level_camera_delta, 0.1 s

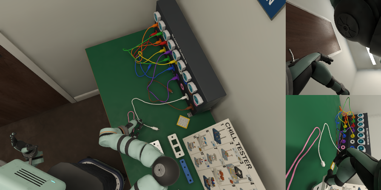R -11 997 144, 58 78 -25, 40 0 92, 14, tips 14 21 91, 14 59 91, 6 36 62. L -499 874 80, 66 -72 22, 74 55 -39, 81, tips 13 10 103, 18 -89 104, 3 -90 105. Base. Camera 1875, 0 95 31, 100 0 0

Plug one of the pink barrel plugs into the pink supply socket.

R493503473499531499501t500499500i500500500m499500499 L500500500500500500500t500500500i500500500m500500500 B500500500
